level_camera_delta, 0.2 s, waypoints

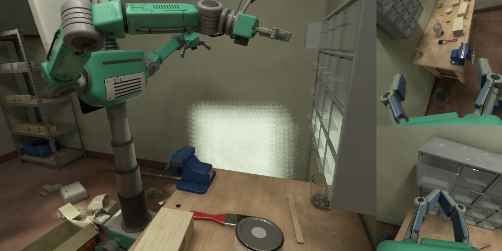R 259 -22 610, 90 32 -30, -32 1 -95, 0. L 38 -3 1121, 11 56 -82, -98 19 0, 116. Base. Camera 1401, -2 32 95, 100 7 0

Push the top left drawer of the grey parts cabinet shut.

R530500508499498499500 L501500502 B500500500
